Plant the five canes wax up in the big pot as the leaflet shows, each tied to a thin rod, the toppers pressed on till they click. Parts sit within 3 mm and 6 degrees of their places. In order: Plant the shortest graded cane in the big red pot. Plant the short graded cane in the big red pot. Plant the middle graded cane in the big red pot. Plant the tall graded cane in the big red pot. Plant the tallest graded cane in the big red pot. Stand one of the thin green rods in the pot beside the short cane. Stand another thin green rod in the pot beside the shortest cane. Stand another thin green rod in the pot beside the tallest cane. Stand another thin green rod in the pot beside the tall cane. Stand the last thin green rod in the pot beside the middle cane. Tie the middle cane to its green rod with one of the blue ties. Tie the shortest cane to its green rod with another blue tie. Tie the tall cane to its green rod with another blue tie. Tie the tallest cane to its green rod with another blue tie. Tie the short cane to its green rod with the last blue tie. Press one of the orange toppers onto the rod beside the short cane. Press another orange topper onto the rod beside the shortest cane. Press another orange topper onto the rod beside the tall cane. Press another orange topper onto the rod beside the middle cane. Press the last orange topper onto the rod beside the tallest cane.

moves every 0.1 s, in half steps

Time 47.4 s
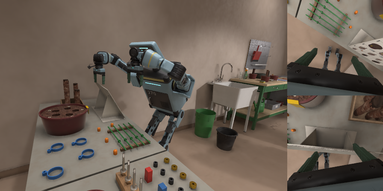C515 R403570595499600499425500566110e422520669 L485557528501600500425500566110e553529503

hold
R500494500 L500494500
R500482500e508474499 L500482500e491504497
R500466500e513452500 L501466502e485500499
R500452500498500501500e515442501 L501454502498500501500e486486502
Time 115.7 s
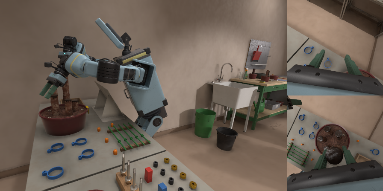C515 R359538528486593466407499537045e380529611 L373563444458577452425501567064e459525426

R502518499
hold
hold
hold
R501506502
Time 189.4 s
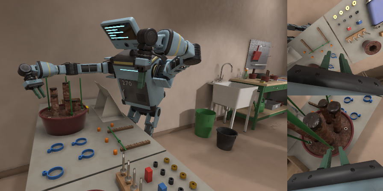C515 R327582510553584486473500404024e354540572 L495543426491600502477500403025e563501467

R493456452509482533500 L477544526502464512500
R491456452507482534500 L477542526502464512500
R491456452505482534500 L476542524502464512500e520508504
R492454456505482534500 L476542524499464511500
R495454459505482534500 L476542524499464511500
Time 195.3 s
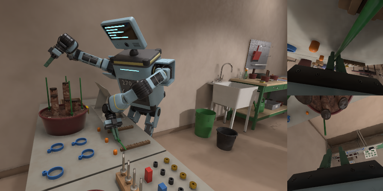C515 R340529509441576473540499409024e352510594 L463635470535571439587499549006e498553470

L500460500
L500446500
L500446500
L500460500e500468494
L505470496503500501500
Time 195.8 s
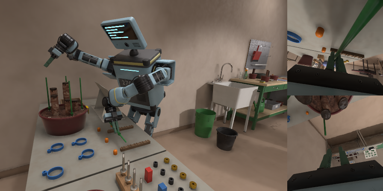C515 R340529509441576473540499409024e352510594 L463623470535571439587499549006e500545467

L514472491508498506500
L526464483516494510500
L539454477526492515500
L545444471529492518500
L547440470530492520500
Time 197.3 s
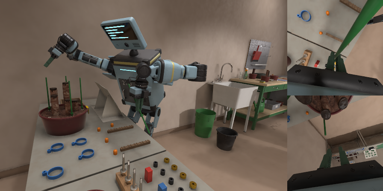C515 R340529509441576473540499409024e352510594 L494578448494600508575500566006e573525464

L545432469527492525500
L545432469525492526500
L544432467525490526500
L542432467525490526500
L543432469523492526500
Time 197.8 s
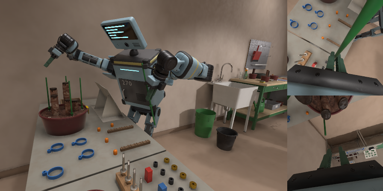C515 R340529509441576473540499409024e352510594 L506559439469590529569500573006e583525469

L545430469523492526500
L542432467523492524500
L538438469520492523500
L530450476517494520500
L520464485511496515500
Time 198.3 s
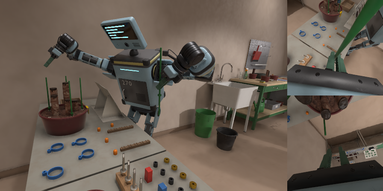C515 R340529509441576473540499409024e352510594 L517541431447573543563500578006e585525470

L511478490507498508500
L505492496
hold
hold
B500500498
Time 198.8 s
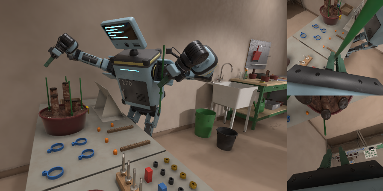C515 R340529509441576473540499409024e352510594 L518539430445571544563500578006e584525470

B500500492
B500500482
B500500472
B500500463
B500500454
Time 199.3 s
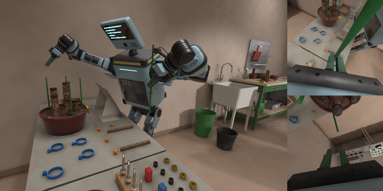C515 R333529523439576479531499405024e353510605 L503539428449571549570500571006e575525463

B500500447
B500500440
B500499433
B500499428
B500500423
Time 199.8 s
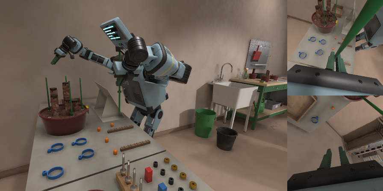C515 R324529559436576492511499401024e362510636 L470539430461571559583500555006e545525447

B500500420
B500500418
B500500418
B500500418
B500499419
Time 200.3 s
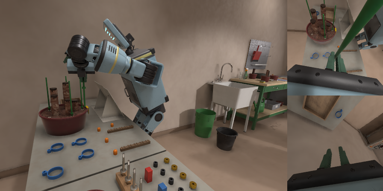C515 R325529615437576514477499403024e384510673 L421539446483571569597500524006e502525438

B500499422
B500500425
B500500430
B500500436
L500500500501498502500 B500500443
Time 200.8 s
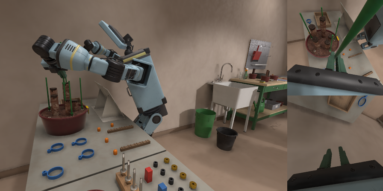C515 R339529658443576530453499412024e412510699 L387539469501571571600500498006e462525441

L500500500 B500500450
B500499459
B500499467
B500500476
B500500486
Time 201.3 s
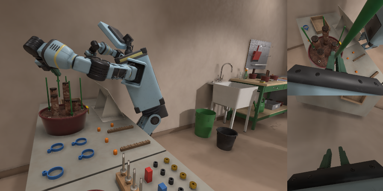C515 R350529677447576537442499419024e430510710 L373539484509571570599501486006e442525446

hold
hold
hold
hold
L487514500
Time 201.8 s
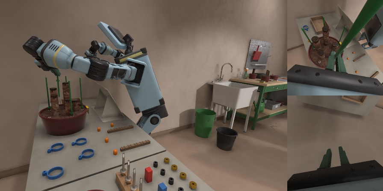C515 R351529678447576537442499419024e431510710 L373539484509571570599501486006e441525447

L471530501
L453550503
L439564505
L432572505500502500500
L434574504
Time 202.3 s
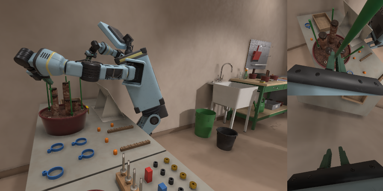C515 R351529678447576537442499419024e431510710 L359555485511570571599500485006e430528453

L446574503498500501500
L463568502498500501500
L482552502
L494536502
L498518501
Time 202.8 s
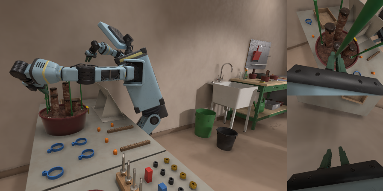C515 R351529678447576537442499419024e431510710 L352569486511571570599500485006e422533459

hold
hold
hold
L500502506
L502508512499502498500
L502510514
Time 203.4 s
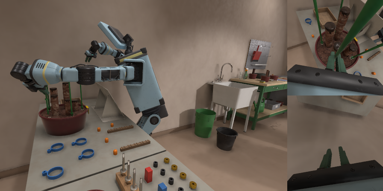C515 R351529678447576537442499419024e431510710 L352570487511571570599500484006e422534459

L501510515
L501520508
L501530502
L500534500
L500530500
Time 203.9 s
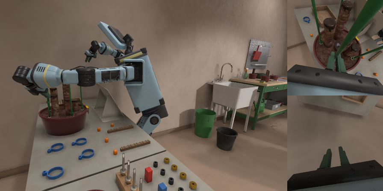C515 R351529678447576537442499419024e431510710 L352576489512571570599499484006e422537459

L500518500
hold
L500500500
hold
L500504500
L500516500
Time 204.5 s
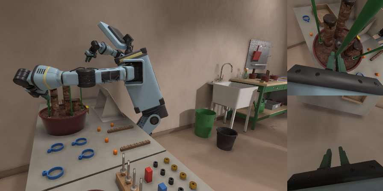C515 R351529678447576537442499419024e431510710 L352579489512571570599499484006e422538459

L500534500
L500554500
L500562500
L500552500
L500538500
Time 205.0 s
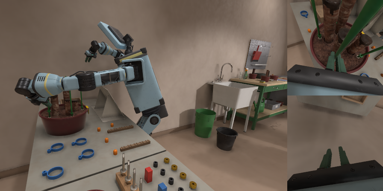C515 R350529678447576537442499419024e431510710 L352591489512571570599499484006e422543460

L502528499
L502520499
L500510500
L500504500
hold
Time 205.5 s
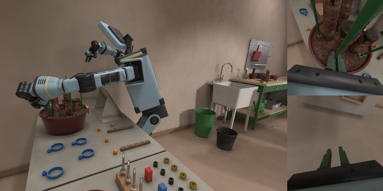C515 R351529678447576537442499419024e431510710 L352595489512571570599500484006e421545461

hold
L500504500500500500517
hold
hold
hold
L499492490
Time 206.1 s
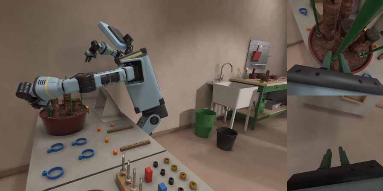C515 R351529678447576537442499419024e431510710 L352596489512571570599500484023e421545461

L496482474
L509474461500500500503
L533474460
L557482469500500500505e561482447
L575492486e581484438
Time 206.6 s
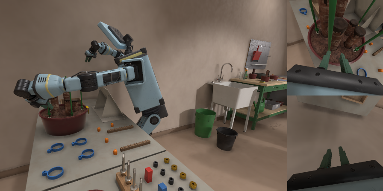C515 R350529678447576537442499419024e431510710 L358591481512571570599500484031e427542455

L575498499
L558500502
L534500502
hold
L503500501502500499504
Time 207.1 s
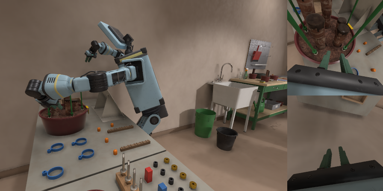C515 R351529678447576537442499419024e431510710 L371590480511571570599500484031e441541446

L500500500
L500500500500500500497
hold
L500500500
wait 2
B499501500
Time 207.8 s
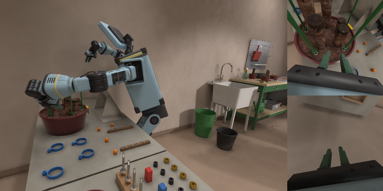C515 R351529678447576537442499419024e431510710 L371590480511570570599500484032e441541446

B497506500
B494512499
B490518499
B487523499
B485528498
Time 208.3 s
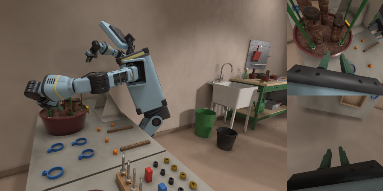C515 R356529669447576537441499419024e435510703 L375590472512571570599500484032e445541439

B483531498
B481534498
B480535498
B480536498
B481535498
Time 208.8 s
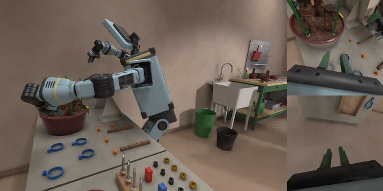C515 R367528652448576538441499419024e446510685 L385590454512570570599500483032e453541422

B482533498
B483531498
B485527498
B488522498
B491516499
